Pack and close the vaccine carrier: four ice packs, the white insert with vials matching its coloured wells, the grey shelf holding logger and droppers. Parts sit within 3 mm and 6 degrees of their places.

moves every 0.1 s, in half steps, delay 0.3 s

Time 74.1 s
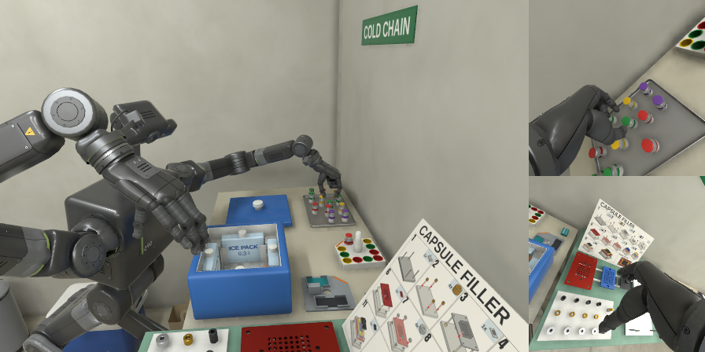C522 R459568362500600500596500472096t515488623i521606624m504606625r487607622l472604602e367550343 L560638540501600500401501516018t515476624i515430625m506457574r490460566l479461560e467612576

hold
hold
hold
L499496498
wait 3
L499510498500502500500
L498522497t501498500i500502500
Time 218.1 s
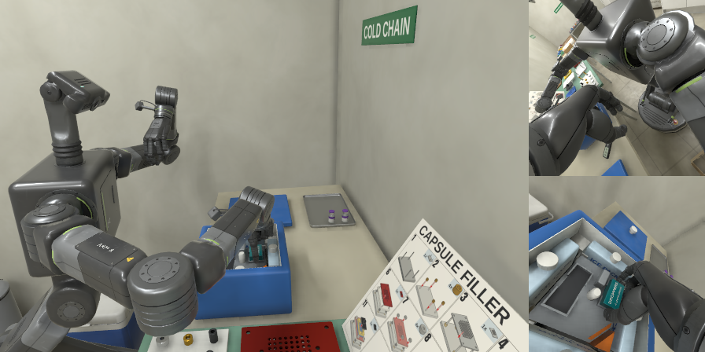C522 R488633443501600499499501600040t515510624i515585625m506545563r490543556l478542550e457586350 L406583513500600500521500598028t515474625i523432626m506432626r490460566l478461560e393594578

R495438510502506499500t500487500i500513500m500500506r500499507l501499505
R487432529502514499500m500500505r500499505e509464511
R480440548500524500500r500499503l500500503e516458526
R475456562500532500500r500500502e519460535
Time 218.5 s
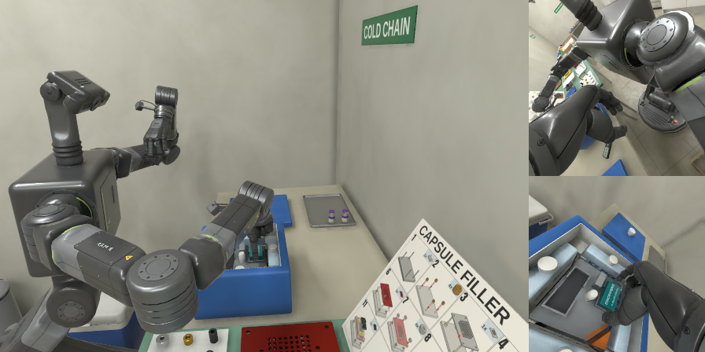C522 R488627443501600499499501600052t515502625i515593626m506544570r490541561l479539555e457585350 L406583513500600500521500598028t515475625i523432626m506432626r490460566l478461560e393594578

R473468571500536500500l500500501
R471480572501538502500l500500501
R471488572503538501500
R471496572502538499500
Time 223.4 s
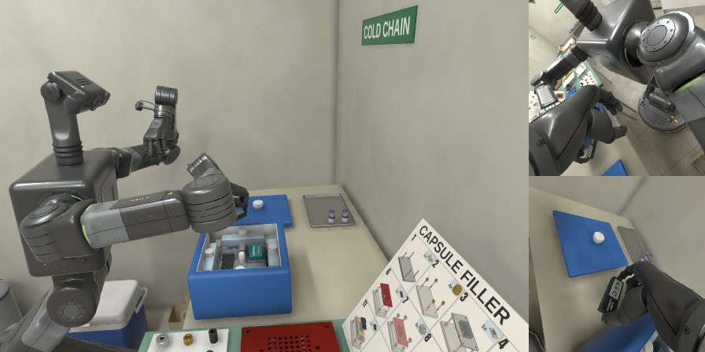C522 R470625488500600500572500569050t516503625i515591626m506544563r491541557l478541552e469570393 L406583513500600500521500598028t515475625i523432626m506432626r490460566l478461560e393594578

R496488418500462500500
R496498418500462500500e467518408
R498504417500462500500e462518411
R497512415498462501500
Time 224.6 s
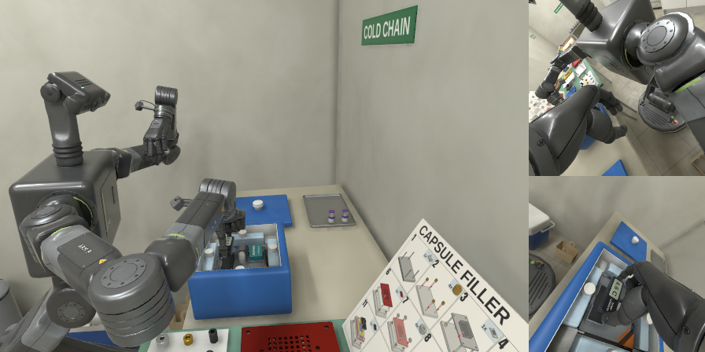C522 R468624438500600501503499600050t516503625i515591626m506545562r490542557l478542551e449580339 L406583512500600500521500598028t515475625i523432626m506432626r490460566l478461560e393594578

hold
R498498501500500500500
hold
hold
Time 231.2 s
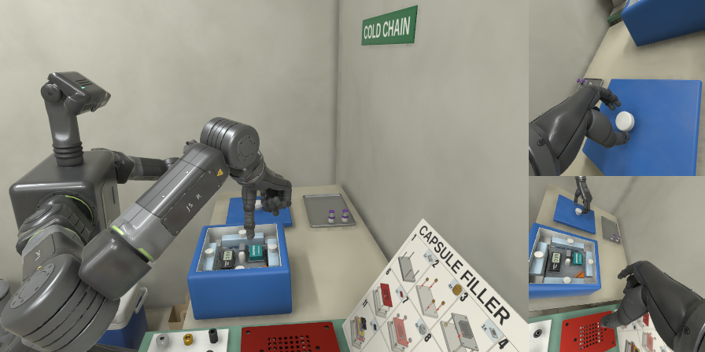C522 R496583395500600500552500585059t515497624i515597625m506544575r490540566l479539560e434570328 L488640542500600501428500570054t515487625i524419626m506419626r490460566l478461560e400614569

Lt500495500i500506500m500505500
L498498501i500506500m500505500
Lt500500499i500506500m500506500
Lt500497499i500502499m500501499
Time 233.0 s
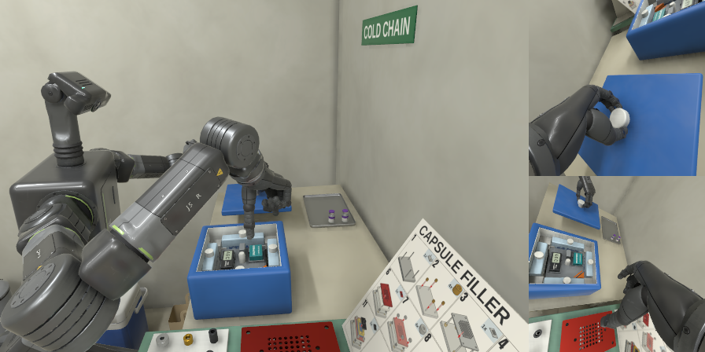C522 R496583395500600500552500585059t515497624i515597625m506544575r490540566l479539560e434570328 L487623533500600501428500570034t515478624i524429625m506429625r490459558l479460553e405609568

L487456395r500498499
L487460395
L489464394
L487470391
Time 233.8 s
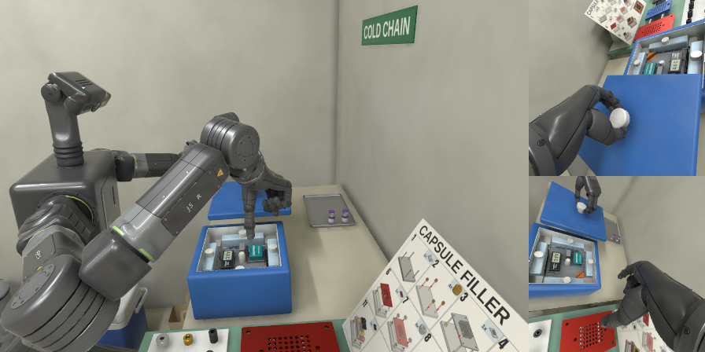C522 R496583395500600500552500585059t515497624i515597625m506544575r490540566l479539560e434570328 L483605490500600501428499570034t515477624i524429625m506429625r490457556l478459551e424602553

L487488391e537470438
L487492391e533460442
L488500397e530468437
L489510401
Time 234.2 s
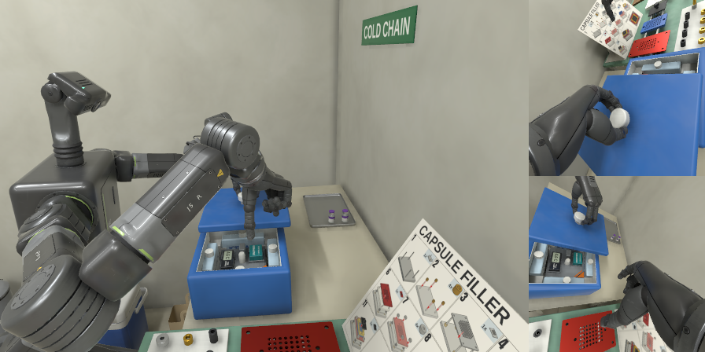C522 R496583395500600500552500585059t515497624i515597625m506544575r490540566l479539560e434570328 L481601467500600500428500570034t515477624i524429625m506429625r490457556l478459551e434599539

L490518422
L493526455
L496524482
L496510498
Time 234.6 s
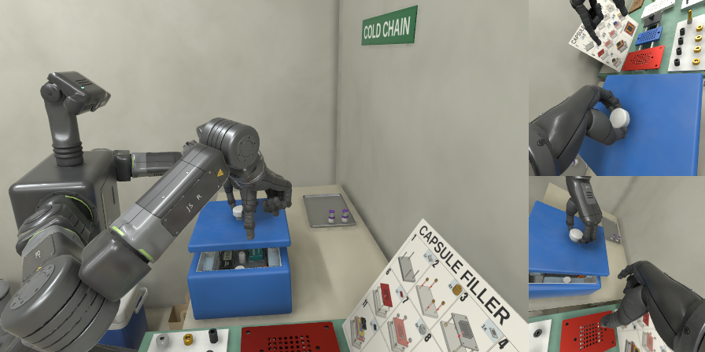C522 R496583395500600500552500585059t515497624i515597625m506544575r490540566l479539560e435570328 L479602444500600500428500570034t515477624i524429625m506429625r490457556l478459551e440593526

hold
hold
hold
hold
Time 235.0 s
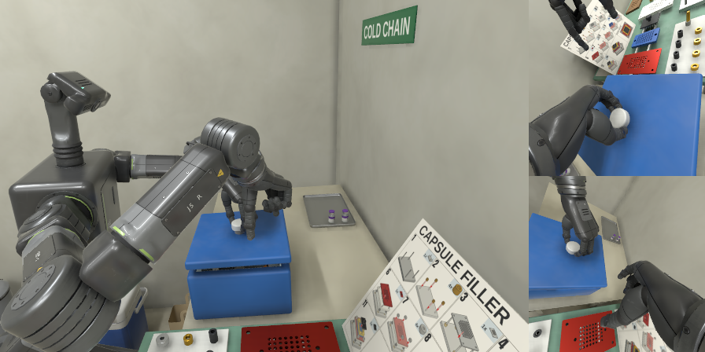C522 R496583395500600500552500585059t515497624i515597625m506544575r490540566l479539560e435570328 L478607437500600500428500570034t515477624i524429625m506429625r490457556l478459551e441595522

hold
hold
L498496504
hold
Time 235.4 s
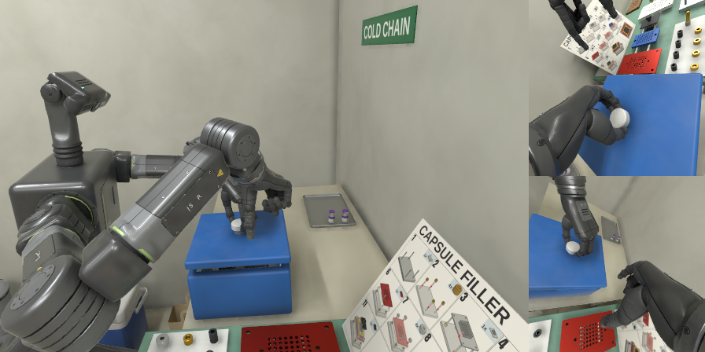C522 R496583395500600500552500585059t515497624i515597625m506544575r490540566l479539560e435570328 L478607438500600500428500570034t515477624i524429625m506429625r490457556l478459551e441595522

hold
hold
L494502501503500501500
L492506502
L494510501502500499500
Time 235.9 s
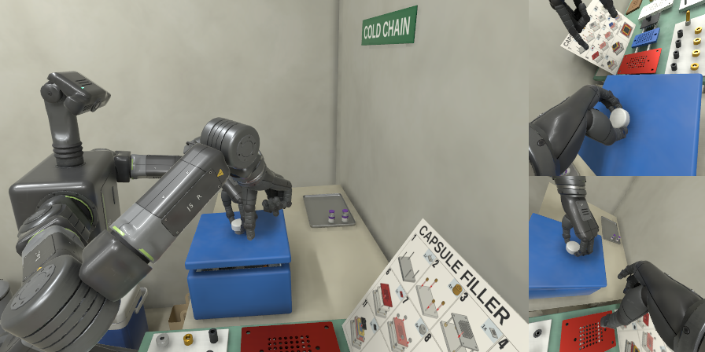C522 R496583395500600500552500585059t515497624i515597625m506544575r490540566l479539560e435570328 L478607438500600500428500570034t515477624i524429625m506429625r490457556l478459551e441596522

L497512502
L498512504
L498508504
L498504501
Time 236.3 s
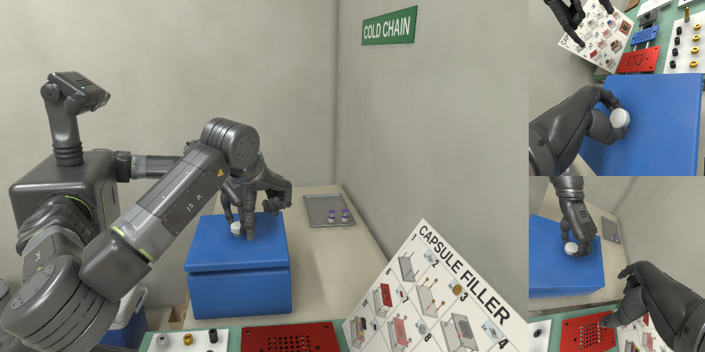C522 R496583395500600500552500585059t515497624i515597625m506544575r490540566l479539560e435570328 L478610438500600501428499570034t515477624i524429625m506429625r490457556l478459551e441596522

hold
hold
hold
L496498500t502483496i499509498m500508497
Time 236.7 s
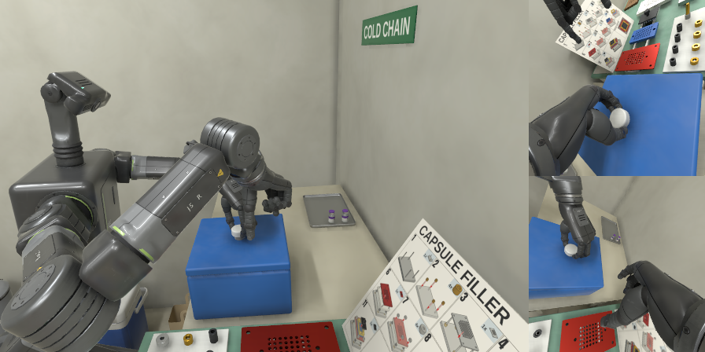C522 R496583395500600500552500585059t515497624i515597625m506544575r490540566l479539560e435570328 L478612438500600501428499570034t515477624i524429625m506429625r490457556l478459551e440598523

Lt501494499i500503499m500503499
Lt500501500i500499500m500499500
Lt500501500i500499500m500499500
Lt500502500i500498500m500498500
L498494501t500502500i500498500m500498500
L497474502t500505500i500495500m500495500r500501501l500501501
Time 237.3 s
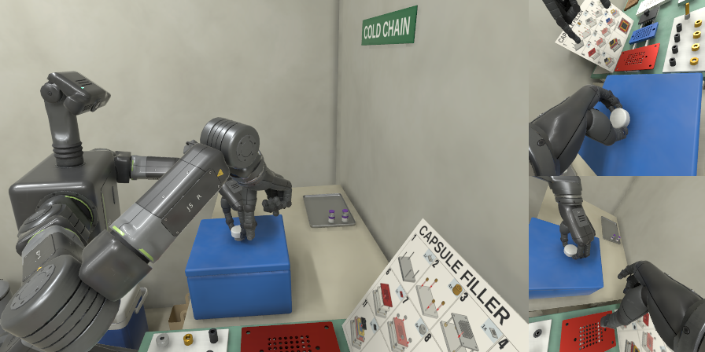C522 R496583395500600500552500585059t515497624i515597625m506544575r490540566l479539560e435570328 L478612438500600501428499570037t516479625i524428625m506428625r490457556l478459551e440598523

L495450503t500506500i500494500m500494500r500501502l501502503
L488428507m500495500r500502506l501502505
L478414514r500501504e507444503
L462414523r500501506e501428521
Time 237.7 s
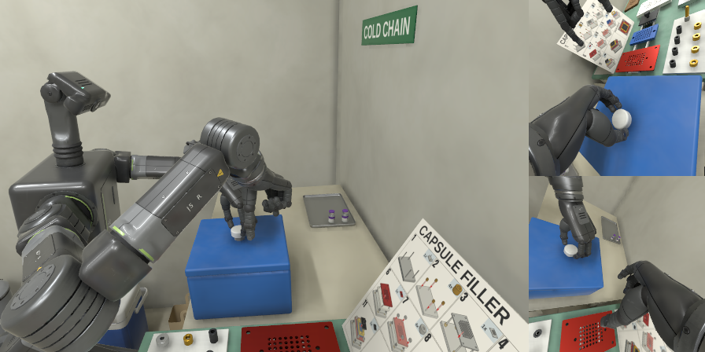C522 R496583395500600500552500585059t515497624i515597625m506544575r490540566l479539560e435570328 L477609438500600501428499570044t515483625i524424625m506424625r490457556l478459551e441597522

L454424528r500501505l500500502e494432529
L457440526e492444526
L467456518l500500502e490448522
L480476510r500500501
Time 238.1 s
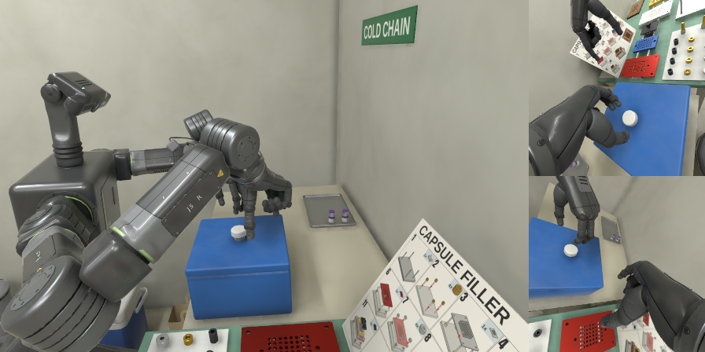C522 R496583395500600500552500585059t515497624i515597625m506544575r490540566l479539560e435570328 L472592441500600501428499570051t515486625i524421625m506420625r490459563l479461556e442586524

Ll500500502
hold
hold
hold
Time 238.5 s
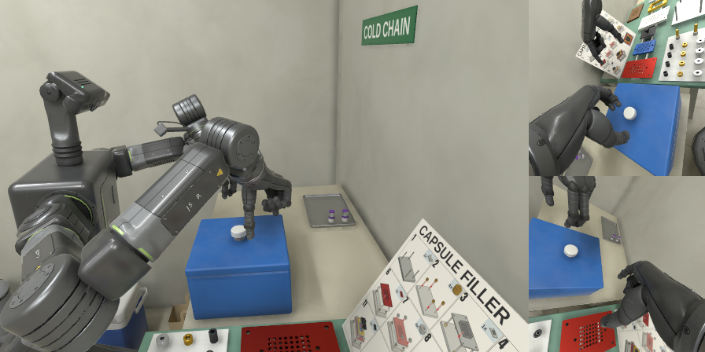C522 R496583395500600500552500585059t515497624i515597625m506544575r490540566l479539560e435570328 L467585444500600501428499570051t515486625i524421625m506420625r490460566l478461558e440575529

Ll501500500
hold
hold
hold
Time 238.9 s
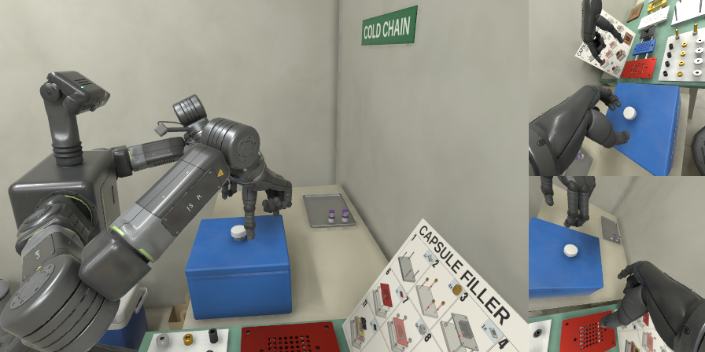C522 R496583395500600500552500585059t515497624i515597625m506544575r490540566l479539560e434570328 L467585444500600501428499570051t515486625i524421625m506420625r490460566l478461559e440575529

hold
hold
hold
hold
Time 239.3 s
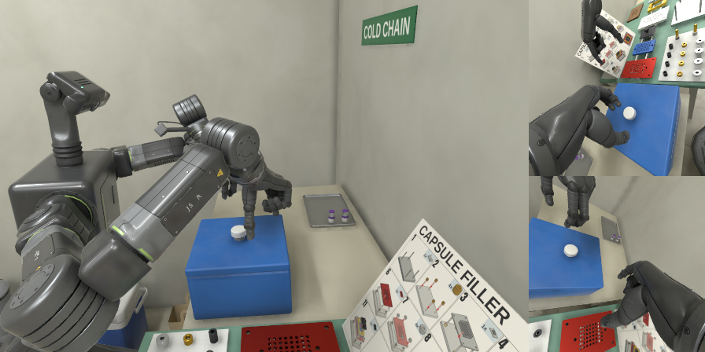C522 R496583395500600500552500585059t515497624i515597625m506544575r490540566l479539560e434570328 L467585444500600501428499570051t515486625i524421625m506420625r490460566l479461559e440575529

hold
hold
hold
hold
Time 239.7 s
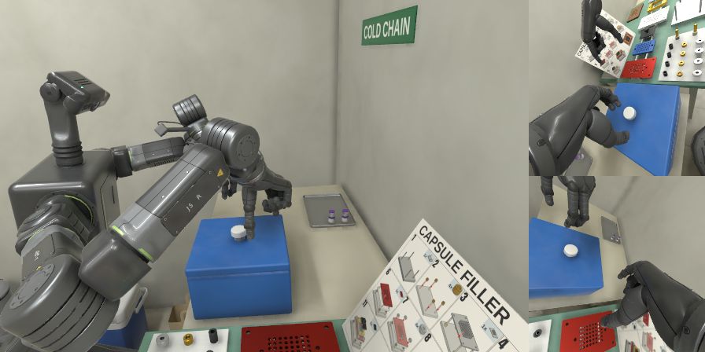C522 R496583395500600500552500585059t515497624i515597625m506544575r490540566l479539560e434570328 L467585444500600501428499570051t515486625i524421625m506420625r490460566l479461559e440575529

done
